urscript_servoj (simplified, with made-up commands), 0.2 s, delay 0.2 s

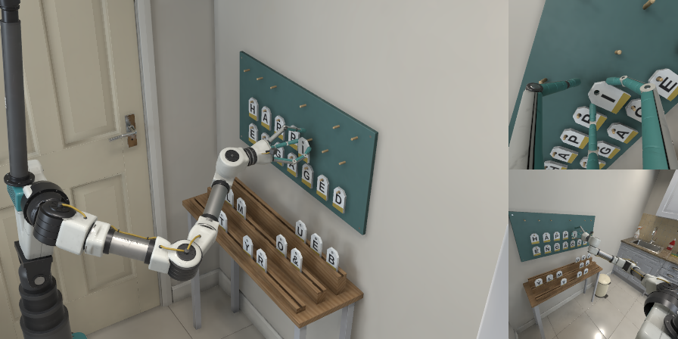R joints 75 38 -58 91 0 -47 -115, 916 -214 466, 100 4 -1, -1 0 -100, 59, tips 0 -35 199, 32 18 200, -32 18 200. Torso joints 259. Base. Camera -220 -1792 1536, 44 73 -52, 86 -51 1
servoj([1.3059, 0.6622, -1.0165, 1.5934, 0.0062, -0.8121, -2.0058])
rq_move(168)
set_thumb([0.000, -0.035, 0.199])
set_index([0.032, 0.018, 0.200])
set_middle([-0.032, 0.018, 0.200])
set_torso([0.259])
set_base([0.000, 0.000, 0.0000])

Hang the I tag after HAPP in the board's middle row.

servoj([1.3108, 0.6526, -1.0178, 1.5739, 0.0040, -0.8034, -2.0072])
rq_move(187)
set_thumb([0.000, -0.039, 0.199])
set_index([0.021, 0.018, 0.198])
set_middle([-0.021, 0.018, 0.198])
set_base([0.000, 0.000, 0.0001])
